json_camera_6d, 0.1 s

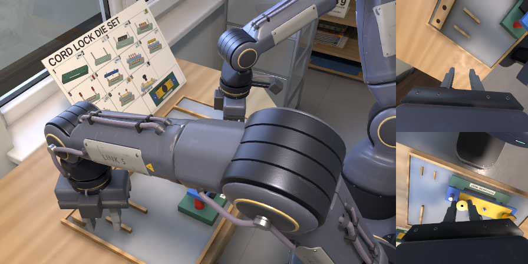R 82 0 908, 0 74 67, -8 67 -74, 25. L -169 165 681, 0 74 67, 100 -1 1, 35. Base. Camera 740, 0 -74 -67
{"right": {"position": [0.082, 0.000, 0.908], "rotation": [0.997, 0.051, -0.061, -0.079, 0.670, -0.738], "gripper": 0.025}, "left": {"position": [-0.169, 0.165, 0.681], "rotation": [-0.015, -0.671, 0.741, 1.000, -0.008, 0.012], "gripper": 0.035}, "base": [0.000, 0.000, 0.000]}

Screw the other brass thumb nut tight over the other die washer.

{"right": {"position": [0.082, -0.001, 0.908], "rotation": [0.848, 0.358, -0.391, -0.530, 0.568, -0.629], "gripper": 0.019}, "left": {"position": [-0.169, 0.165, 0.681], "rotation": [-0.015, -0.671, 0.742, 1.000, -0.008, 0.012], "gripper": 0.035}, "base": [0.000, 0.000, 0.000]}
